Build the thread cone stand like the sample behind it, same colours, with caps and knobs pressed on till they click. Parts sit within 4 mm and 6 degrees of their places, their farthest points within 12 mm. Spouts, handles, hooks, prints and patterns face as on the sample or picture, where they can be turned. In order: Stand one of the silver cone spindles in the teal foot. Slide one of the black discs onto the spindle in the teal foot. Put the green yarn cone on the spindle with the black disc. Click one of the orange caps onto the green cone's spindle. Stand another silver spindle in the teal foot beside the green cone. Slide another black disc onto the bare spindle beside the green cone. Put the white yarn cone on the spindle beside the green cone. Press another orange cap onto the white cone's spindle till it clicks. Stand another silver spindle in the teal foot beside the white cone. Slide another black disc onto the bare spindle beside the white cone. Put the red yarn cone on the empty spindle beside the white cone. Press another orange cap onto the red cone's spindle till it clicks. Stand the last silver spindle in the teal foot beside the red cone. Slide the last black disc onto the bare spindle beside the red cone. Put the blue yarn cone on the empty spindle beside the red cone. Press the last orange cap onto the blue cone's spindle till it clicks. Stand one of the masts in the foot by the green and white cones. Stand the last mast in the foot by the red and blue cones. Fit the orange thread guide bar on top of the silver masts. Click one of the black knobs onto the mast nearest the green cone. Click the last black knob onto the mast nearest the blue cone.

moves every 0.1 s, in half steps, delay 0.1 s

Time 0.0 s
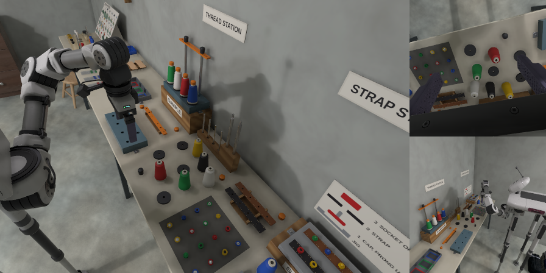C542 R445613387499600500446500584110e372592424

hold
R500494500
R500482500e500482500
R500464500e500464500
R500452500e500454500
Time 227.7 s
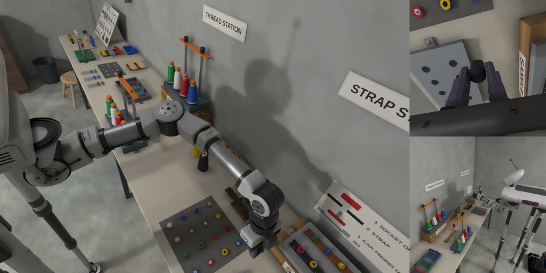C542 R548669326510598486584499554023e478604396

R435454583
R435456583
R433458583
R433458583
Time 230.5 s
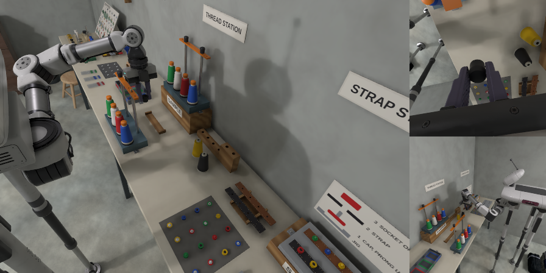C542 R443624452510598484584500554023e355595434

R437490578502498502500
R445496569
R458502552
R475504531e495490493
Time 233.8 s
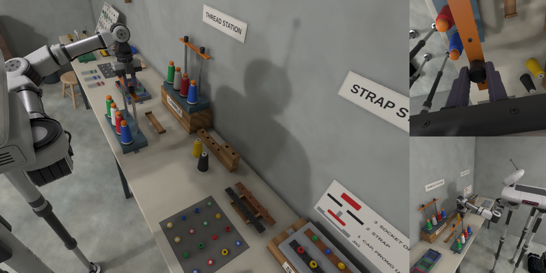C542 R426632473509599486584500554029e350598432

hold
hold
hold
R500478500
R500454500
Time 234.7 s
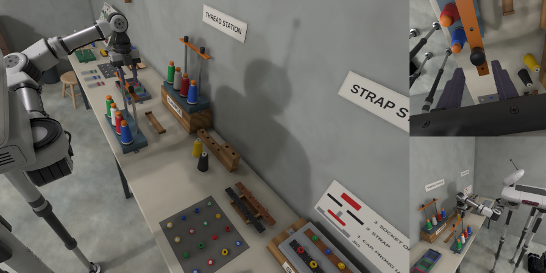C542 R426621473509599486584500554040e352593431

R471454485
R477472486
R486488492
hold
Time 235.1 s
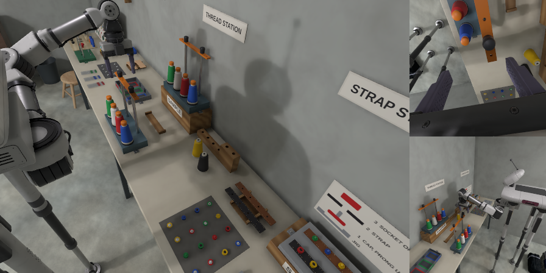C542 R421611470509599486584500554080e349589427

hold
hold
hold
hold
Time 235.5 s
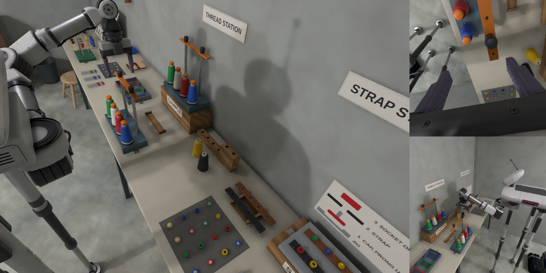C542 R420611469509599486584500554080e349589427

hold
hold
hold
hold
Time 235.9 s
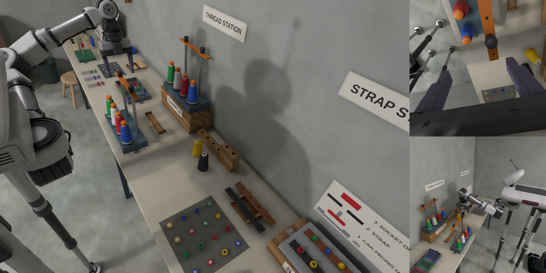C542 R420611469509599486584500554080e349589427

done
